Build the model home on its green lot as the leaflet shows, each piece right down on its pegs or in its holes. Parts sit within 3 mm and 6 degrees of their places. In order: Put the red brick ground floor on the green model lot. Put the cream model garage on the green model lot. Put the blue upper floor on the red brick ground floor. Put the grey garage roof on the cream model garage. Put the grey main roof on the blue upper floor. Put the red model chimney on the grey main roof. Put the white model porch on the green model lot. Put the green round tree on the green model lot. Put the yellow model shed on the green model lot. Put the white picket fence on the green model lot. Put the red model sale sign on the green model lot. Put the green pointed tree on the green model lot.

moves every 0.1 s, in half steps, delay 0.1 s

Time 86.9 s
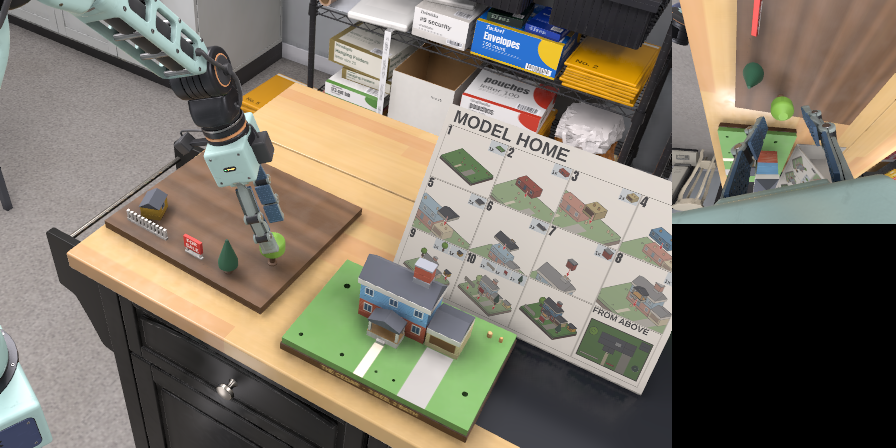C541 R484691465532595498506500600062e423563415

R500530500
R500518498
hold
hold
hold
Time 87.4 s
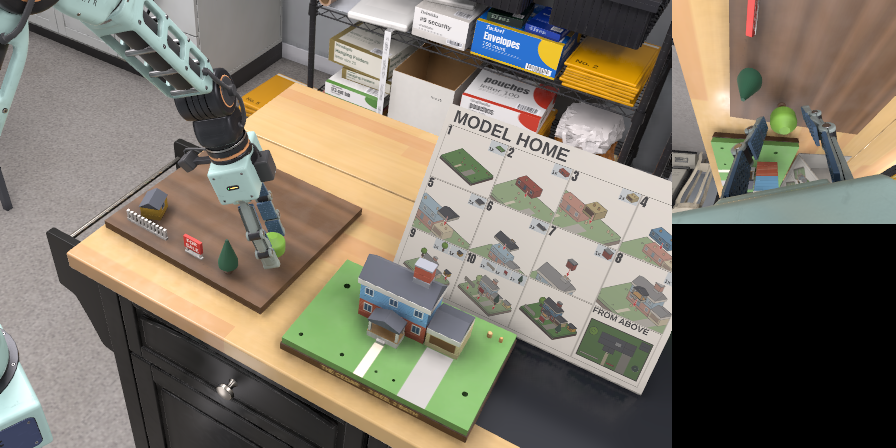C541 R484698465532595498506500600062e426566419

R500500500500500500469
hold
hold
hold
hold
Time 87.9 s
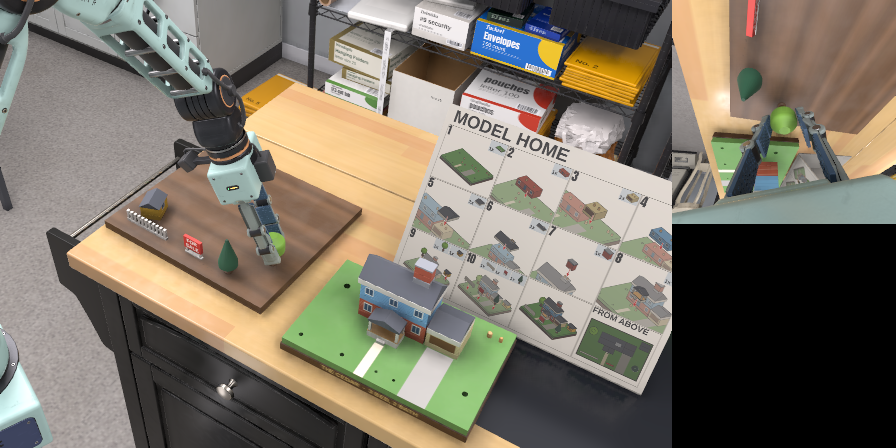C541 R484698465532595498506500600041e426566419

hold
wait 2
R502476500
R510454496500498500500
R543448478500496500500
R578460460500496500500
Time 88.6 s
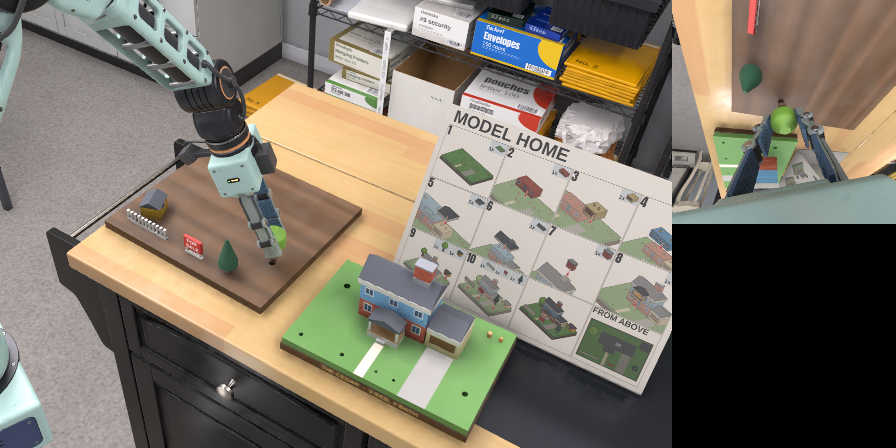C541 R485693465532595498505500600040e425564416

R600476453500496500500
R602494451
R586504460500496498500e547516484
R567508469e539516486
R545512478500498498500
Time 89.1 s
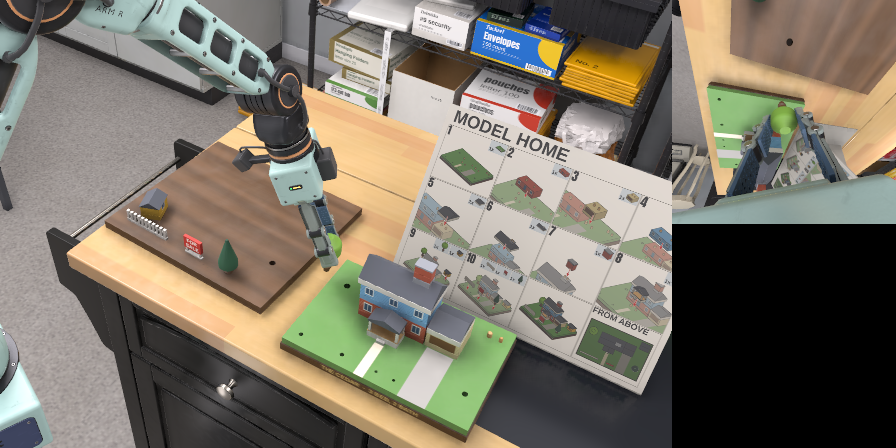C541 R509688454531595499502500600040e434565409

R524516489
R510510498
hold
hold
R498500500
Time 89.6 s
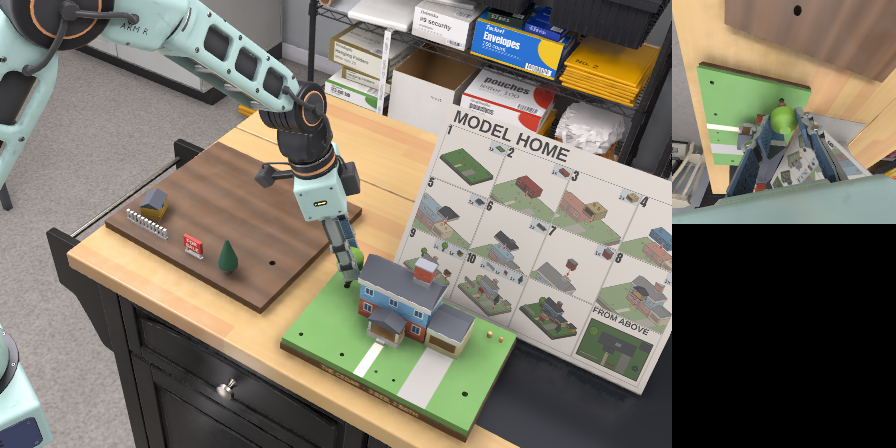C541 R515691450532595500501500600040e439568408

R498504500500498498500
R498508502
R498508502
R500506500
R500506500
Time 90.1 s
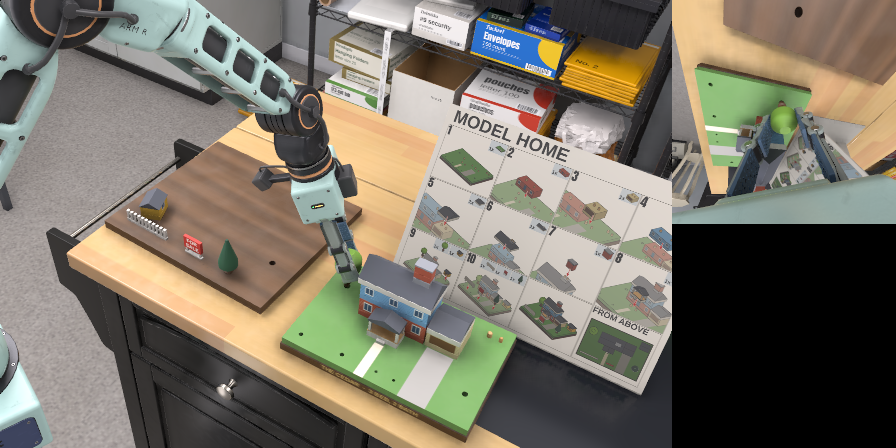C541 R515692451533594500500500600040e438568409

R500506500
R500508500
R500510500
R500512500
R500512500
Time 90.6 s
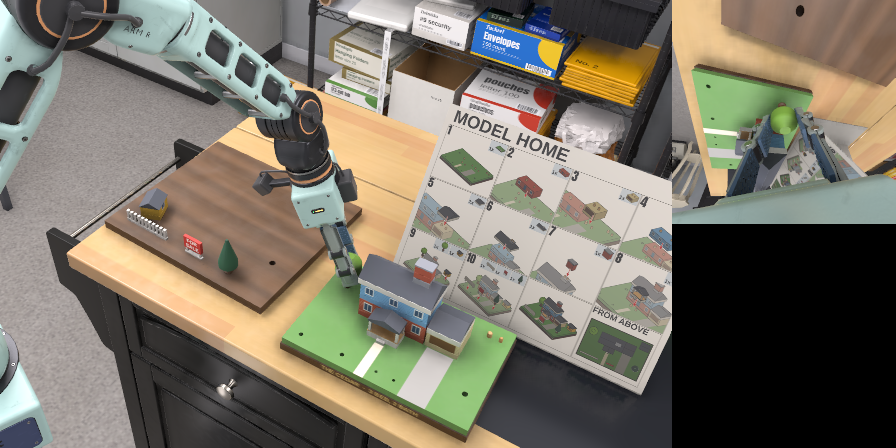C541 R515695451533594500500500600040e439569410

R500508500
hold
R500506500500500500500
hold
R500500500
hold
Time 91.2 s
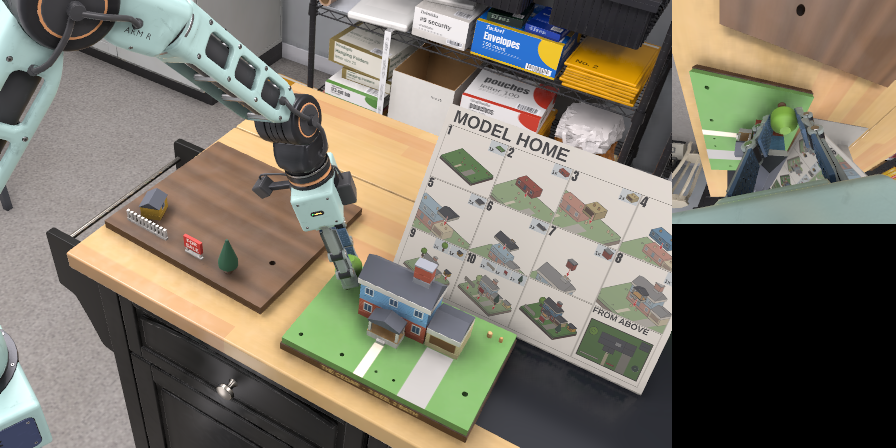C541 R515695450534594500500500600040e440569410

hold
hold
hold
R500500500500500500516
hold
hold
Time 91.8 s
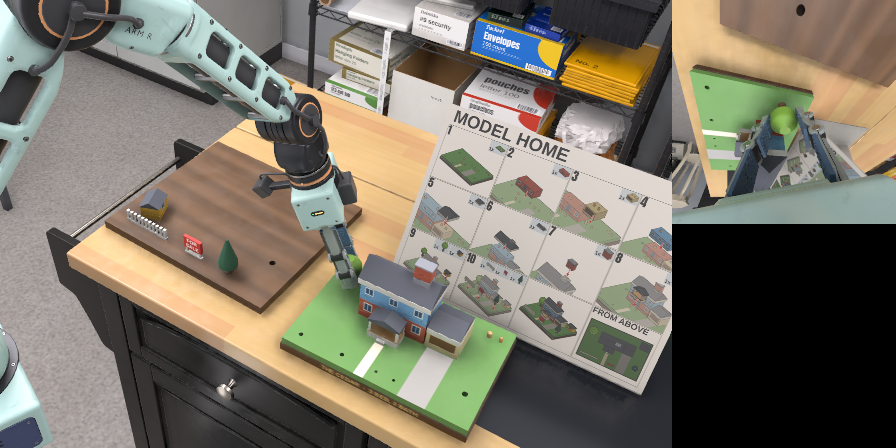C541 R515695450533594500500500600047e440569410

hold
hold
hold
R500480500
R496456502500500500495
R478436511
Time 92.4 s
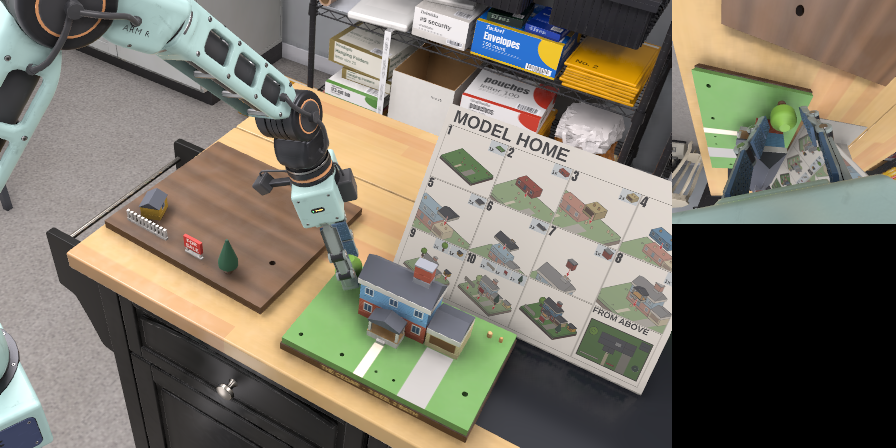C541 R515692451533594500500500600056e439568410

R455432522500502500500
R424452540500506500500
R398476553500506500500
R388494557500506500500
R388498557500506500500
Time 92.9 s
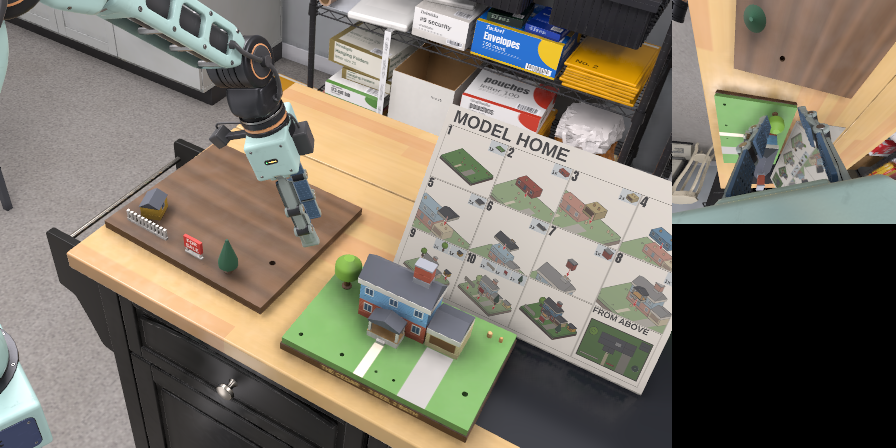C541 R496680460534594499504499600051e425561408

R390500557498506500500
R387500561500506500500
R387502559500506500500
R386502557500506500500
R387504559500506500500
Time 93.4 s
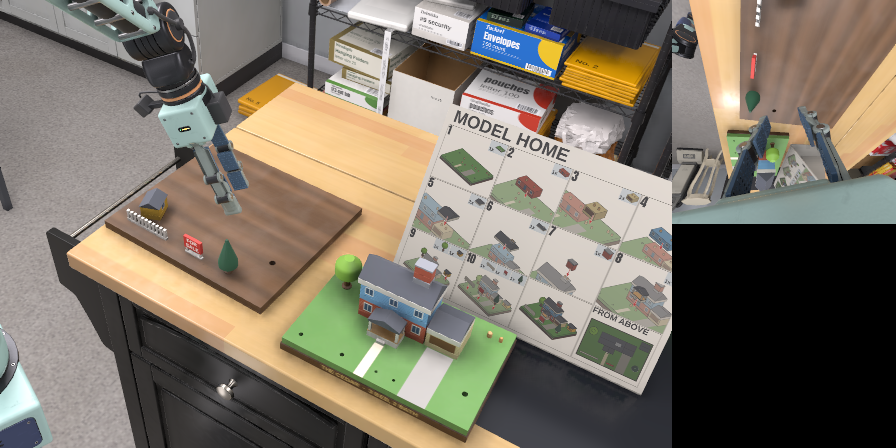C541 R466680476535594497510500600051e414559413

R389508561500506500500
R398518555500506502500
R408528548500506502500
R428540537500504500500e496524548
R449546528500502500500
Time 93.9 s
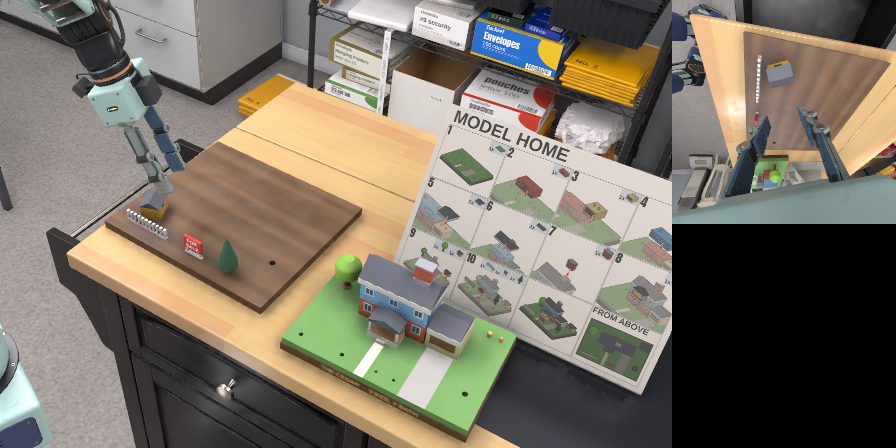C541 R438684491536593495515500599051e408563424

R475540515500502500500
R488530507
R496516502
R500506500
hold
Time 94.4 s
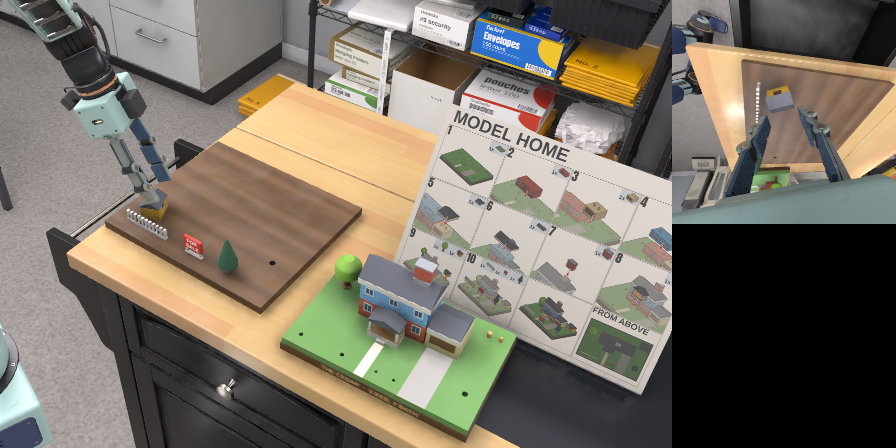C541 R433693494536593494516500599051e408567432

hold
R500516498500502502500
R500530498
R500526500
R500514502
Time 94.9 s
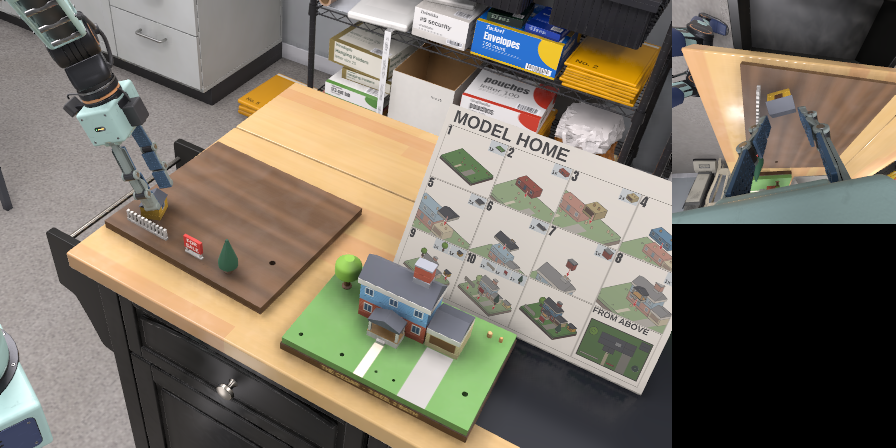C541 R433697493535593494517500598051e409569434

R500508500
R500506500
R500506500
R500508500
hold
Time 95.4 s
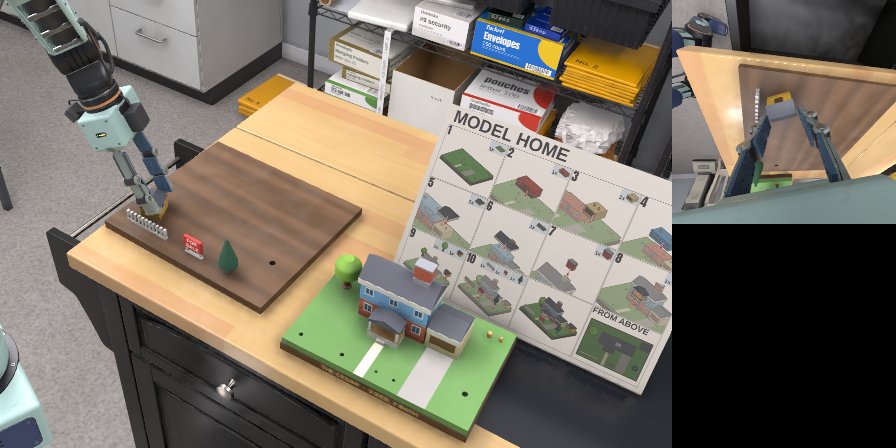C541 R433699493535593494517500599051e409570435

hold
R500500500500500500482
hold
hold
hold
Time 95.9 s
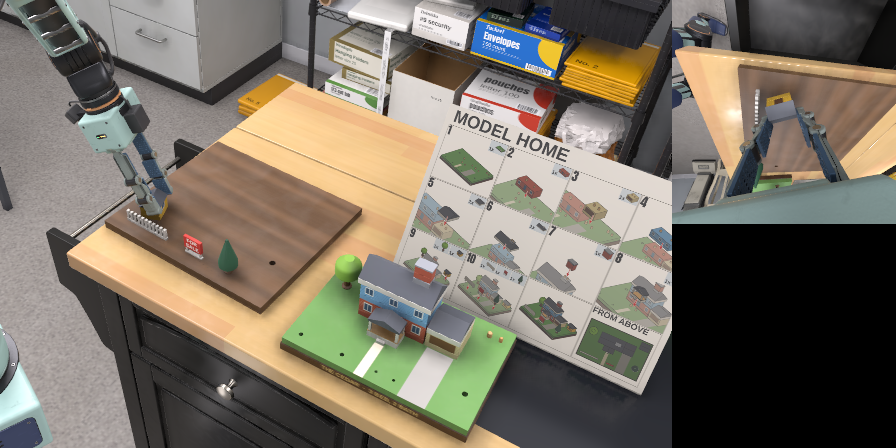C541 R433699493535593494517500599043e409570436

hold
hold
R502478500500498500500
R506454500500492500500
R526430497500486500500
R550420496500482500500
